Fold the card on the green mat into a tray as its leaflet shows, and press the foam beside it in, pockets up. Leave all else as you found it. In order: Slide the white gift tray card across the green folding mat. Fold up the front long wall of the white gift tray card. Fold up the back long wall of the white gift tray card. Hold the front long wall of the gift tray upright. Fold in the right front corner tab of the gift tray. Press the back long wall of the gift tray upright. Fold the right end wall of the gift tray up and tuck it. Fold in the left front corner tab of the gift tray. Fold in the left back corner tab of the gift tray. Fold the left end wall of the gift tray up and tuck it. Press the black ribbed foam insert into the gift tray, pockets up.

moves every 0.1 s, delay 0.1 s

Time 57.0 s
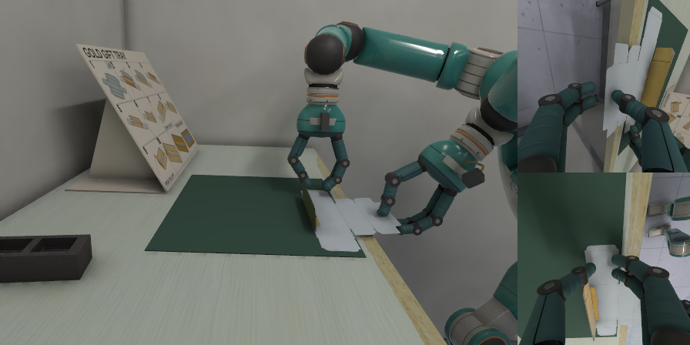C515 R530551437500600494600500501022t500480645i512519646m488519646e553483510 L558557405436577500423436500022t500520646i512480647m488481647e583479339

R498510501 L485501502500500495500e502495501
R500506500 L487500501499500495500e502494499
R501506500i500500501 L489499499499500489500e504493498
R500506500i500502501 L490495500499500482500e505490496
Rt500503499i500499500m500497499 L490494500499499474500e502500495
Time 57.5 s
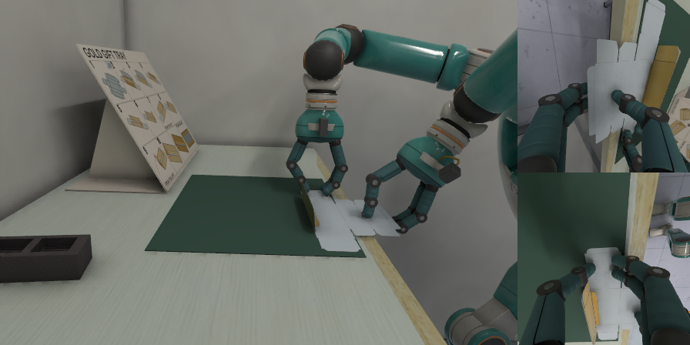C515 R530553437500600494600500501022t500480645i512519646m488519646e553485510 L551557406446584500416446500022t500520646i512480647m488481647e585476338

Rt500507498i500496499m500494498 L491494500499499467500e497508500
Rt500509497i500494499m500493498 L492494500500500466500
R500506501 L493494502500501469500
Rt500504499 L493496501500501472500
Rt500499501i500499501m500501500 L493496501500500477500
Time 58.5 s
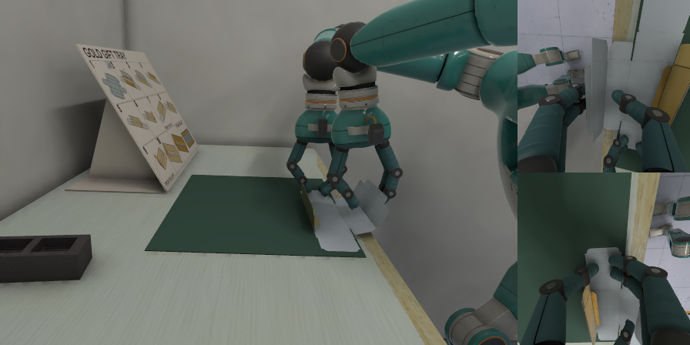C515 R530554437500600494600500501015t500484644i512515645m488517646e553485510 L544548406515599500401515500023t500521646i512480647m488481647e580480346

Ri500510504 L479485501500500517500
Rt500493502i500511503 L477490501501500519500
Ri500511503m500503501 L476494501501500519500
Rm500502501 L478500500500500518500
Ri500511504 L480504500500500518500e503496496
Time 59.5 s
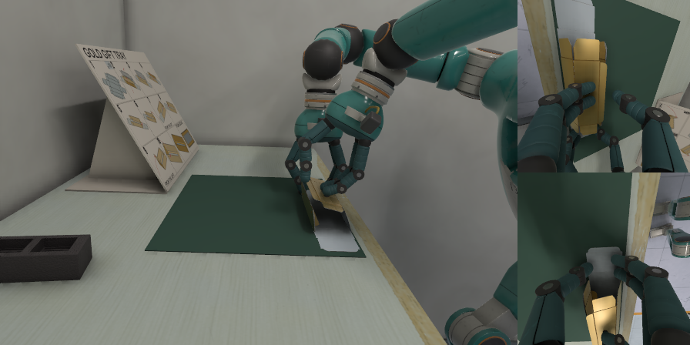C515 R529553437500600494600501501027t500476646i512518646m488522647e553484510 L526542406452588500412452500023t500521646i512480647m488481647e585472341

L523490499500500512500
Rt500503500m500498500 L524497499
Rt500503499i500511503 L522505499e503496497
Rt500503499m500498499 L512512499500500495500
Ri500512504 L501516500499500490500
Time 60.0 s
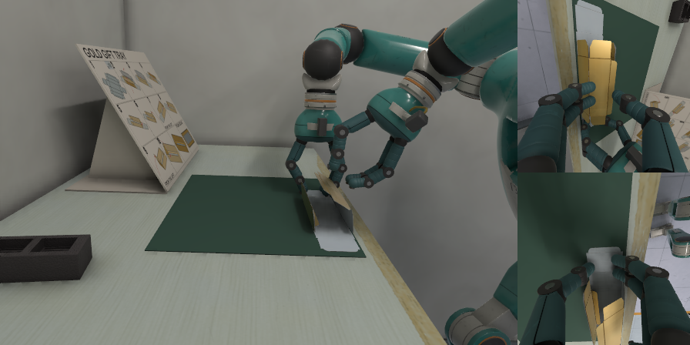C515 R529553437499600494600501501024t500479646i512519646m488520647e553484510 L537538406439579500421439500023t500521646i512480647m488481647e589469336

L495516500499500486500
L494514500500500485500
L494512500500500483500
Rm500501500 L494510501499500482500
L495508501499500484500
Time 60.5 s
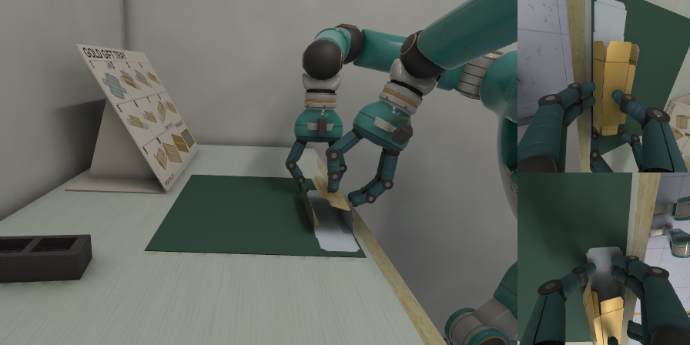C515 R529553437500600494600500501021t500480645i512519646m488519646e553484510 L536546406460592500408460500023t500521646i512480647m488481647e586472339

Ri500513504 L497506501500500486500
L498504500500500492500
hold
hold
Rt500499500 L500500500
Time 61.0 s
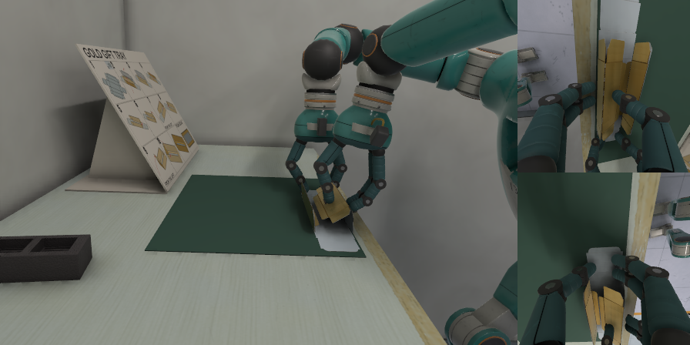C515 R529553437500600494600500501021t500480645i512519646m488519646e553484510 L535549406479598500402479500023t500521646i512480647m488481647e583476342

L500500500500500499500t500495500i500505500m500505500
L498500500500500495500t500494500
Ri500514504 L497501499500500491500i500505500m500505500
L499503499500500490500t500494500i500506500m500506500
L500503500500500491500t500494500i500505500m500505500e496503508
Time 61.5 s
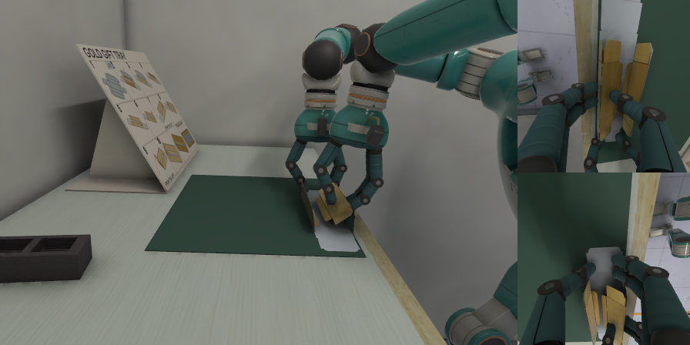C515 R529553437500600494600500501022t500480645i512519646m488519646e553484510 L535549406486599500401486500014t500516646i512485647m488485647e582477343

L501502500500500492500t500494500i500506500m500506500
L502502500499500493500t500499499i500501499m500502499
Ri500514505 L499503500499500489500t500492496i500507497m500507497
L497504500499500484500t500485492i500512494m500512494
Ri500515505 L498503500500500488500t500480489i500515493m500515493
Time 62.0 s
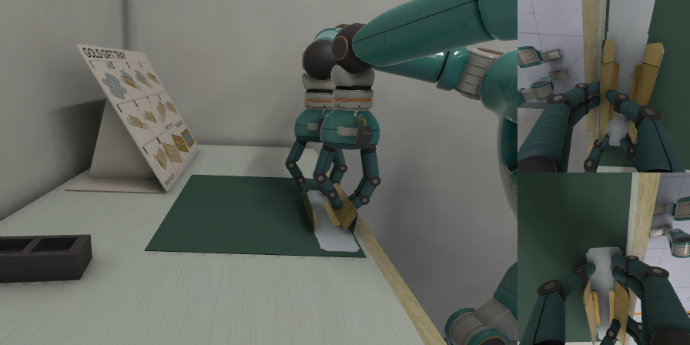C515 R529553437500600494600500501022t500480645i512519646m488519646e553485510 L536550405503600500400503500005t500511645i512489646m488489647e580480348

Lt500485492
L500501500i500512495m500513495
Ri500515504 Lt500486493
hold
Li500512495m500513494
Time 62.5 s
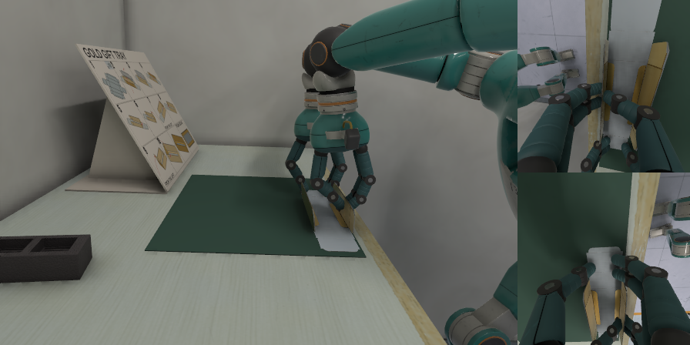C515 R529553437500600494600500501022t500480645i512519647m488519646e553484510 L536551405514599500401514500000t500506643i512493645m488494645e578482351

hold
Ri500516504
Rt500504500i500504502m500496500 Lt500489495i500509496m500510496
R502506501t500503499i500499500m500498500 L499501500501500500500t500496499i500503499m500503499
R502503501t500509497i500492498m500493498 L499501500502500500500t500501500i500499500m500499500
R501498501t500516494i500486496m500488496 L500501500500500500500t500502500i500498500m500498500
R500493501t500517493i500485495m500486495 L500501500498500500500t500503500i500497500m500497500
R500487500 Lt500504500i500496500m500496500
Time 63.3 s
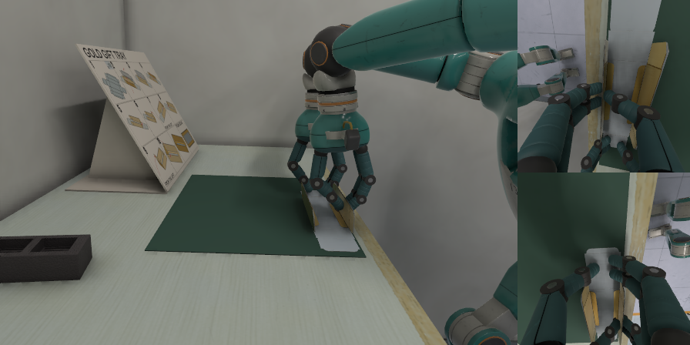C515 R530553437500600495600500501007t500488643i512512645m488513645e553484510 L536551405514599501401514500000t500508644i512492645m488492646e578482350

R500484499t500489505i500509503m500507503 L500500500501500500500t500514501i500487501m500486501
R499484498 L500496500501500500500t500522501i500479501m500479501
R498484497 L500491499t500527501i500473501m500477501
R496483493498500499500e500492494 L499487499t500525500i500474500m500475500
R494483488497501498500e499492490 L499485497501500500500t500517500
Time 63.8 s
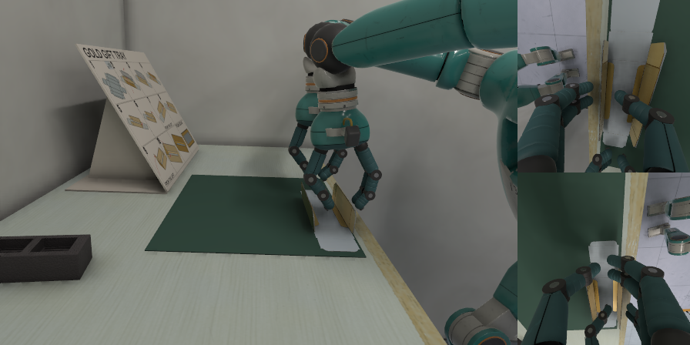C515 R529545436500600494600500501011t500485645i512514646m488514646e553481510 L536549405514599501401514500038t500528645i512473647m488473647e578481351

R492485483496501497500 L498483494502501501500
R489489478495500497500 L496483490504502502500i500496500m500495500
R488497477494500497500 L495484486506503503500
R489504478494500497500 L494487481507503504500
R491510482495500497500 L493491479508503504500
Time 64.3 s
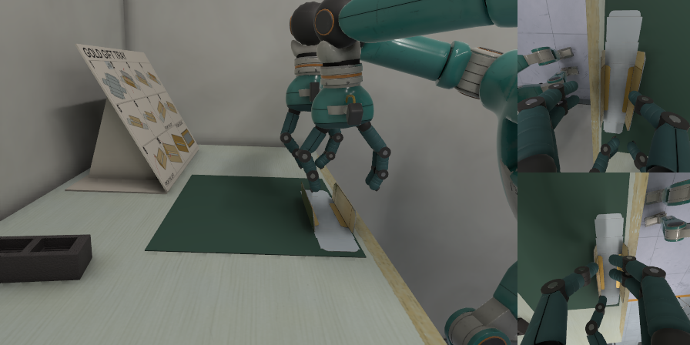C515 R525538426505599486600495500014t500484645i512515646m488515646e552481502 L534540401511599506401510504072t500545645i512455646m488456647e581478345

R493514486496501498500 L492496478509503504500
R495516490497501499500 L493500480508503504500
R497516494 L493503482507503504500
R498515497499500500500 L494505485506503504500
R499513498e499504498 L496508487505502503500
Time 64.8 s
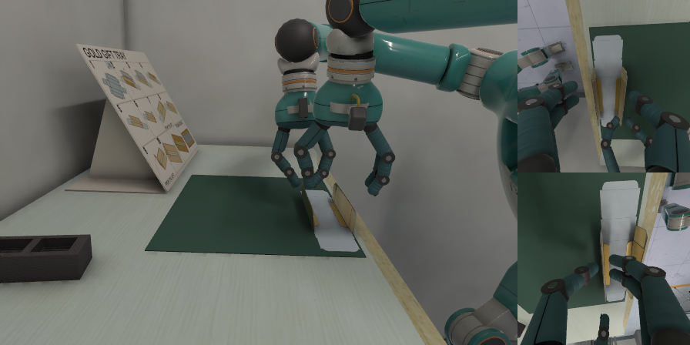C515 R522545419509598480600491500014t500484645i512515646m488515646e550487497 L531538390503598520401501510072t500545645i512455646m488456647e587480332

R500510499e500502500 L497508491504501502500
R500507500e500503501 L498508494502501501500
R500505500e500503501 L499505497501501501500
hold
hold
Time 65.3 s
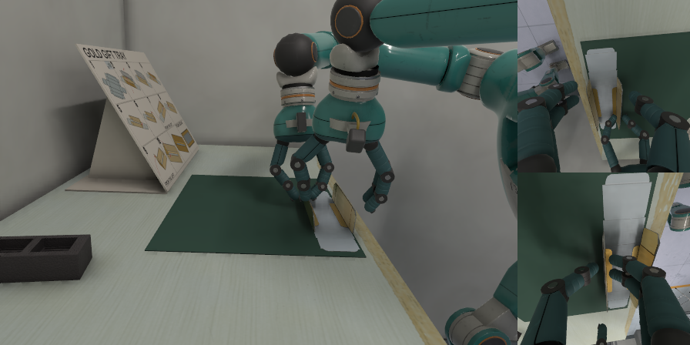C515 R521550418509597479600491500014t500484645i512515646m488515646e550489497 L529542386500597526401496513072t500545645i512455646m488456647e590483327

L500500500
Rt500504500i500496500m500497500
R500501500t500505500m500496500 L500503501
R501502500500499500500i500496500 L500504501
Rt500505500i500495500m500496500 L500505501
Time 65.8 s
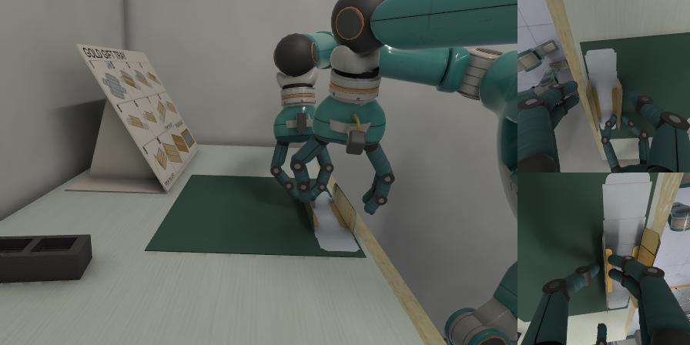C515 R521550418509597479600491500010t500486645i512513646m488513646e550489497 L529543386500597526401496513072t500545645i512455646m488456647e590484327

R500501500t500505500m500496500 L500505502
Rt500505500i500495500m500496500 L501505502
Rt500504500i500495500m500496500 L501505501
R500501500t500499500i500499500m500496500 L500503500
R500502500t500504498i500497498m500498499
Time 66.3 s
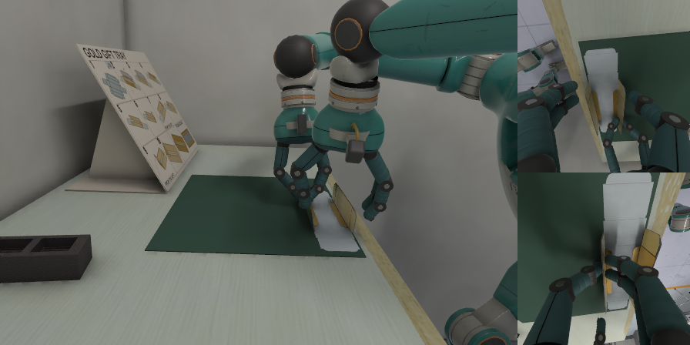C515 R522551418509597479600491501000t500492646i512508647m488508646e549489497 L529545386500597526401496513072t500545645i512455646m488456647e589485327

R500504500t500513493i500491495m500492496
R500505500t500522488i500485492m500487493
Rt500523487i500483492m500485492
hold
Rt500521488
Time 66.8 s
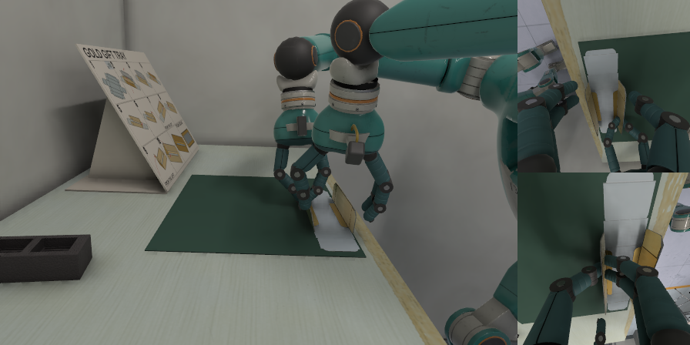C515 R522552418509597479600491501000t500494645i512507646m488506645e549490497 L529545386500597526401496513072t500545645i512455646m488456647e589485327

hold
Rm500485493 L500502501t500495500i500504500m500504500
L500508502t500488500i500512500m500512500
L500513503t500488500i500512500
L499512503500501500500t500492500i500512500m500512499
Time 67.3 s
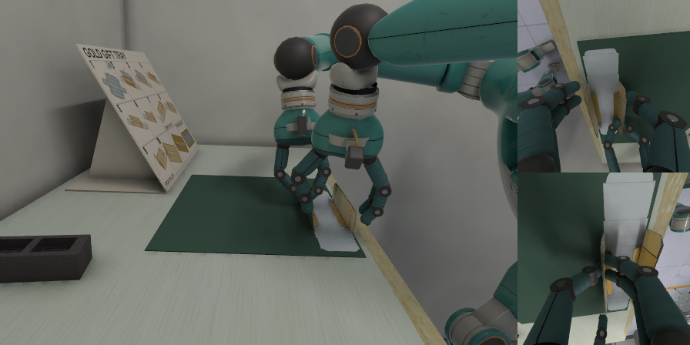C515 R522552418509597479600491501000t500494645i512507646m488507645e549490497 L529548387500597526401496513060t500539645i512461647m488462647e589486327

R500503501 L499509502t500504500i500512500m500512500
L500505501500501500500i500512500m500512500
L500502501500502500500i500512500m500512500
L500501501500502501500t500499500
Lt500488499i500504498m500505498
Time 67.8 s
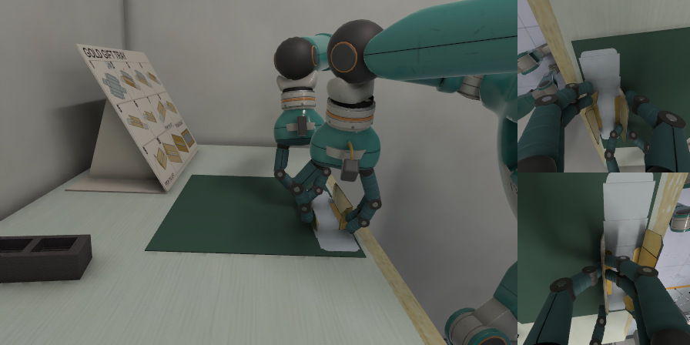C515 R522552418509597479600491501000t500494645i512507646m488507645e549490497 L529551388500597526401496516045t500540645i512478647m488478647e588488328

L499500499500502500500t500477496i500509496m500510496
L499500499500502500500t500471492i500515494m500516494
L500500501500502501500t500483496i500511497m500511497
L500500501500502501500t500497500i500504500m500504500e501497499
L499500500500503501500t500502503i500501502m500501502e500497500
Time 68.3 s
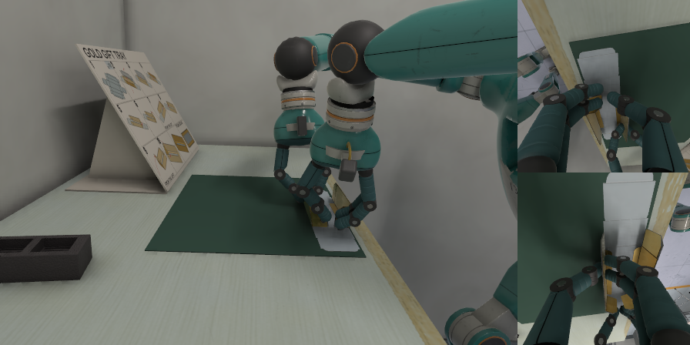C515 R522552418509597479600491501000t500494645i512507646m488507645e549490497 L529551388500597526402495519003t500513640i512492642m488492642e588488328

L499500500500503501500t500501502
L500500501500503500500t500503504i500493504m500493504
L500500502500503501500t500502503i500493503m500493503
L500500503500504501500i500496501m500496501
L499500503500505501500t500495498i500503498m500503498
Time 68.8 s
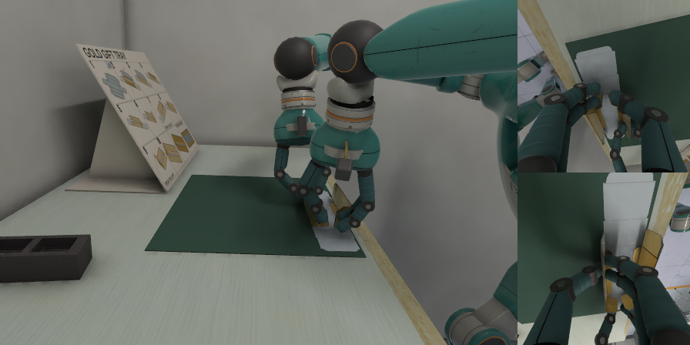C515 R522552418509597479600491501000t500494645i512507646m488507645e549490497 L529551389500597526403493525014t500517645i512486646m488487647e588487328

L499500504500505501500t500496498i500504498m500504498
L500500504500505501500t500498499i500502500m500502500
L500500503501505501500t500501501i500499501m500499501
L499501502501505501500t500502501
L499501502500503501500
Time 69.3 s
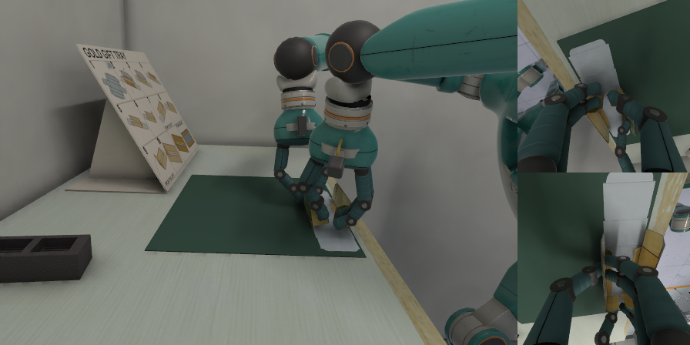C515 R522552418509597479600491501000t500494645i512507646m488507645e549490497 L529551390500596526406491534009t500515644i512489645m488489646e587488329

L500500501m500499500
hold
Li500499500
Lt500502500m500499500
hold
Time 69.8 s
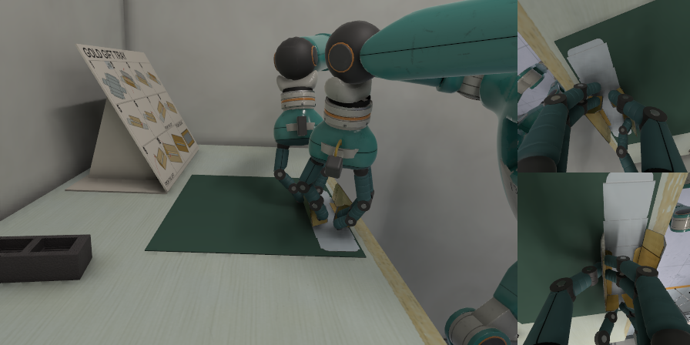C515 R522552418509597479600491501000t500494645i512507646m488507645e549490497 L529551391500597526407491536010t500515644i512488646m488488646e587488329

L499500500
Lt500501500
hold
Lt500499500i500501500m500501500
hold
hold
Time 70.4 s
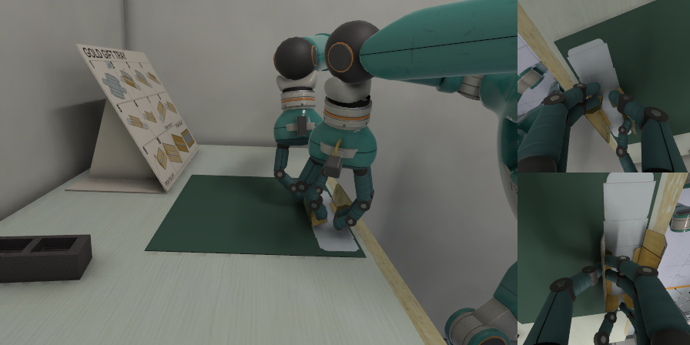C515 R522552418509597479600491501000t500494645i512507646m488507645e549490497 L529551391500597526407491536011t500516644i512487646m488487646e587488329

L499499491501497499500
L499497480501492498500t500502501i500498500m500498500
L499496475503483495500t500504502i500495501m500495501
L500496476505474492500t500505502i500493501m500494501
L499497479506467489500
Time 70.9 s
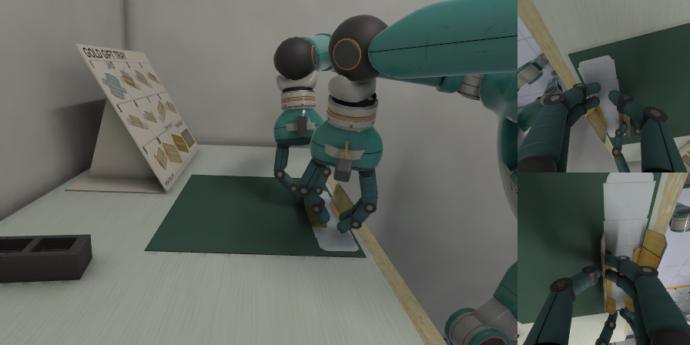C515 R522552418509597479600491501000t500494645i512507646m488507645e549490497 L529550384500596529403493523013t500516645i512487646m488486646e590488325

L499497483506464486500t500502500
Re500500500 L500498487507463485500e508497491
L500499489507463484500
L500499491506463483500
L500500493506464482500
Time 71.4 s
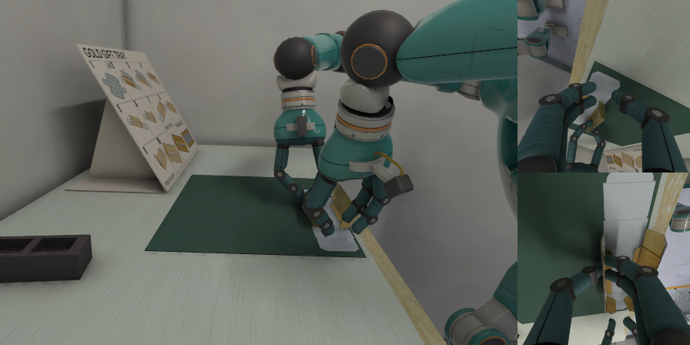C515 R522552418509597479600491501000t500494645i512507646m488507645e549490497 L529548375500591541411519458021t500520645i512481647m488482647e596487319

L500500495507465481500
L500501495507467481500
L500502497505471483500
L500503499504475484500
L500503500504479486500
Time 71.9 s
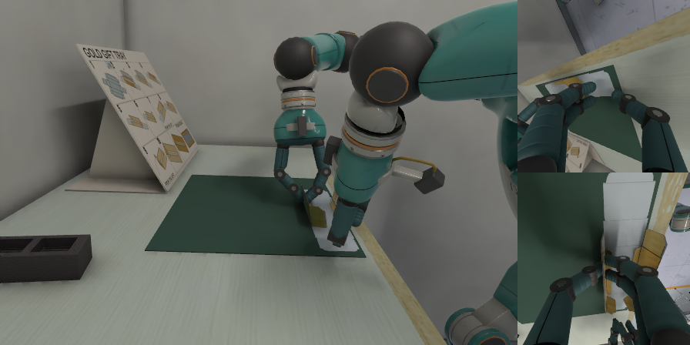C515 R522552418509597479600491501000t500494645i512507646m488507645e549490497 L529548373500585553464549421021t500520645i512481647m488482647e599488316

L500504501504483488500
L500505502503487491500
L500507503502492494500
L501505502501496497500
hold
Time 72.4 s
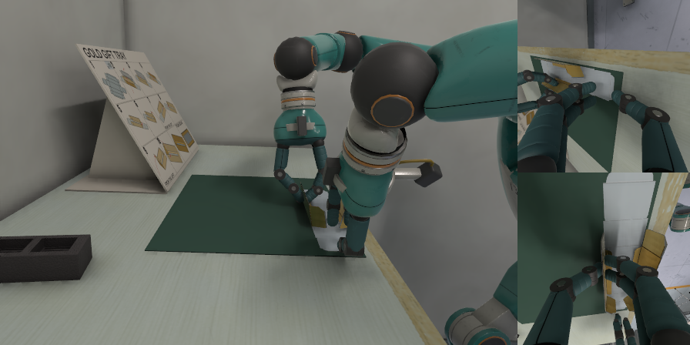C515 R522552418509597479600491501000t500494645i512507646m488507645e549490497 L529550374500581559498559419021t500520645i512481647m488482647e599490316

Rm500484492
hold
hold
R500500501497500500500 L500499499500499500500
R500498502493500500500 L501499499
R500495503492500500500 L501500499500499500500
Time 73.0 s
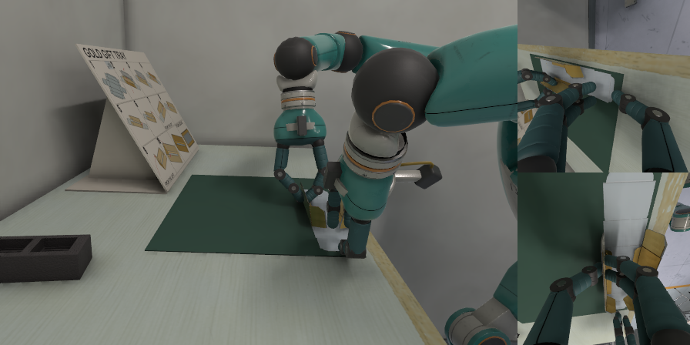C515 R522552418509597478600491501000t500494645i512507646m488506645e550490498 L530551374500581559500559419021t500520645i512481647m488482647e599490315

R500493503492500500500 L500500500
L501500504499500500500
Re500502502 L501500509498500500500e497493504
L501501512497500500500
R500501500501500500500 L501500514496500500500
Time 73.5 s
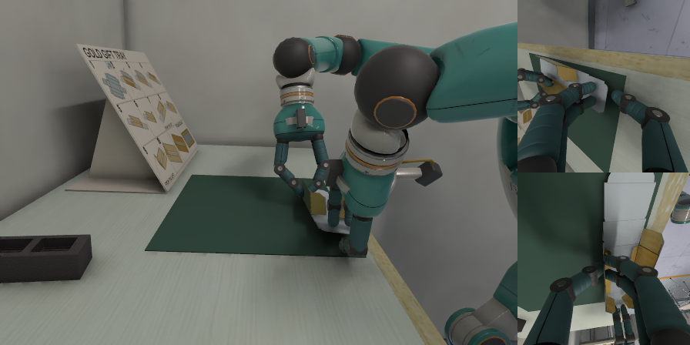C515 R522550419509594468600491502000t500494645i512507646m488507645e550491504 L530551375499582558501558418021t500520645i512481647m488482647e599488316

R500503499503500500500 L501501515495500500500
R500504498505500500500 L501501515494500500500
R500505498506500500500 L501501514494500500500
R499505499506500500500e499496489 L500499514496500500500
R500504499505500500500e499496490 L498497511503500500500
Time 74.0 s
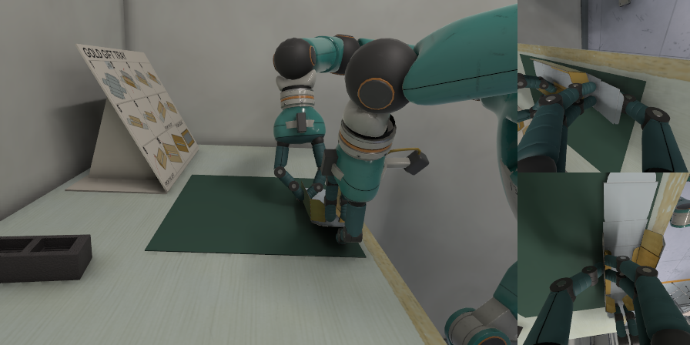C515 R522551419509596474600491501000t500494645i512507646m488507645e550491500 L530551383499587550501550413021t500520645i512481647m488482647e595485320

R500504499504500500500e499497491 L495494506512500500500
L496492503518500500500m500499500
L498490502519500500500
L501493506513500500500
L503495511
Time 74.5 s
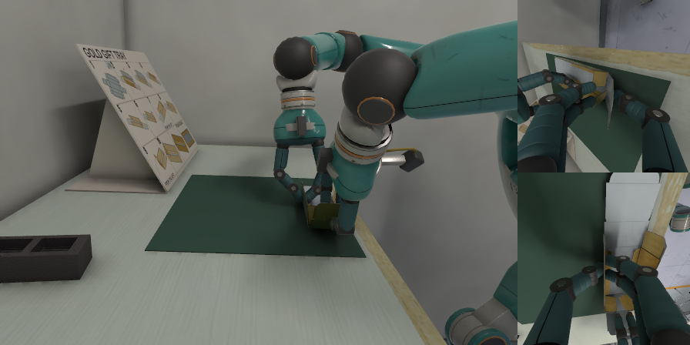C515 R522552418509597479600491501000t500494644i512507646m488506645e550489497 L529547387499574567501567426022t500520645i512481647m488481647e596490318

L504498514499502502500
L504499514495506504500
L506499510492515507500
L508498505491524510500
L508498502491529511500
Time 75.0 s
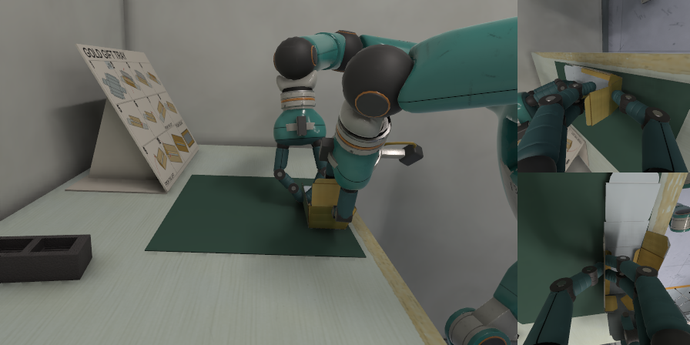C515 R522552418509597479600491501000t500494644i512507646m488506645e550489497 L531546393502576565488565425022t500520645i512481647m488481647e595489320

L508499500490531511500
L508499500489531511500
L507499500489530511500
L506500499489530511500
L506501499490530511500e493489514
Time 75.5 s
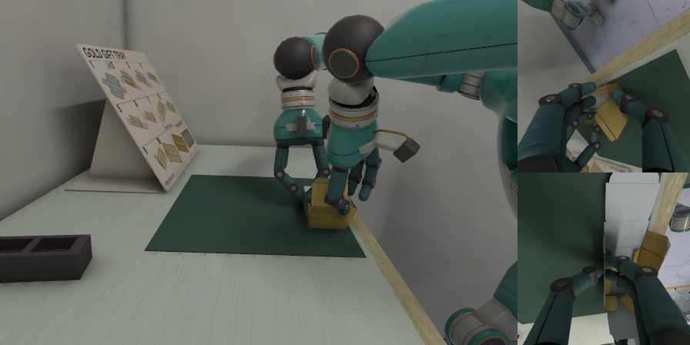C515 R522552418509597479600491501000t500494644i512507646m488506645e550489497 L536545393516589542436542436022t500520645i512481647m488481647e589486328

L505501499490530511500
L504502498489528512500
L504503498489524515500
L503503499491520518500
L503503499492515519500
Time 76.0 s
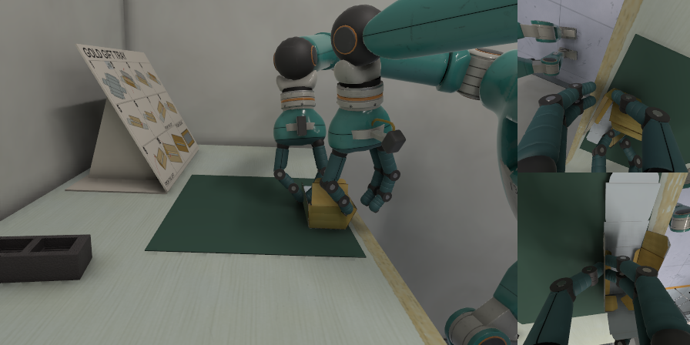C515 R522552418509597479600491501000t500494644i512507646m488506645e550489497 L539547392510599514404513474022t500520645i512481647m488481647e587480332

L502503499492509517500
L501502500495504510500
L500500500499501504500
hold
L500500500
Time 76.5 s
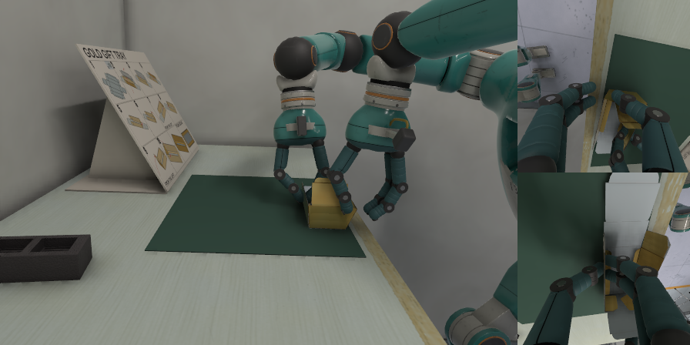C515 R522552418509597479600491501000t500494644i512507646m488506645e550489497 L539547391487599503401487490022t500520645i512481647m488481647e590476330

hold
L499501500500501500500
L496502499497503506500
L492503500495504512500
L491501501497503508500
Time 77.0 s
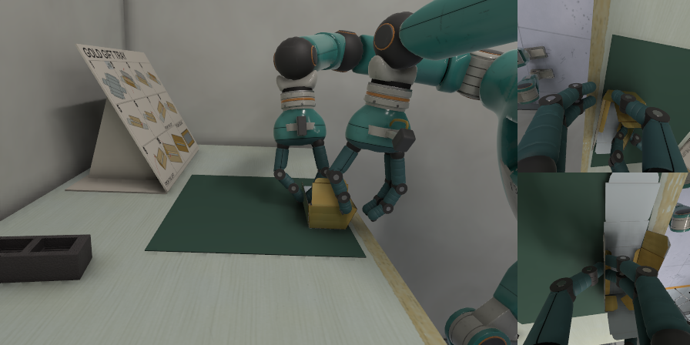C515 R522552418509597479600491501000t500494644i512507646m488506645e550489497 L538548391484599502402484492022t500520645i512481647m488481647e590476330

L491499501e498497505
L491498500500501498500
L492499501500500497500
L494501501500500498500
L497503500
